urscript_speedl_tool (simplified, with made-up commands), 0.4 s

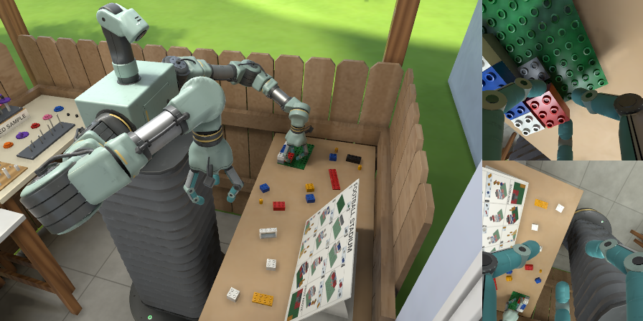R -84 533 536, 0 100 0, -89 -1 45, 60, tips 0 -38 146, 33 19 147, -33 19 146. L 193 969 1184, -5 100 2, 92 6 -40, 40, tips 0 20 144, 29 -12 146, -29 -12 146. Base. Camera 1014, -3 64 77, 100 5 0

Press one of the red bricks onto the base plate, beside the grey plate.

right: speedl(in_tool([0.000, 0.000, 0.000, 0.00, 0.00, 0.00]), a=5)
right: rq_move(147)
right: set_thumb([0.000, 0.000, 0.000])
right: set_index([0.000, 0.000, 0.000])
right: set_middle([0.000, 0.000, 0.000])
left: speedl(in_tool([0.001, 0.000, 0.020, 0.00, 0.00, 0.00]), a=5)
left: rq_move(210)
left: set_thumb([0.000, 0.000, 0.000])
left: set_index([0.000, 0.000, 0.000])
left: set_middle([0.000, 0.000, 0.000])
set_base([0.000, 0.000, 0.000])
